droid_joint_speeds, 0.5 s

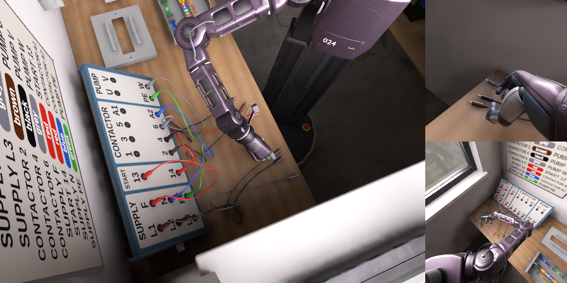R joints 52 56 -83 104 112 -31 -24, 398 -80 60, -30 42 -86, 64 75 14, 10, tips 14 23 91, 14 55 92, 5 36 63, -9 34 56, -18 33 50. Torso joints 748. Base. Camera 750 -200 958, -33 -7 -94, -32 95 4

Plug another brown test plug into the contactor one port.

[-0.21, -0.21, 0.02, -0.21, 0.01, 0.00, -0.28, 0.87, 0.000, 0.000, 0.000, 0.000, 0.000, 0.000, 0.000, 0.000, 0.000, 0.000, 0.000, 0.000, 0.000, 0.000, 0.000, 0.000, 0.000, 0.000, 0.000]
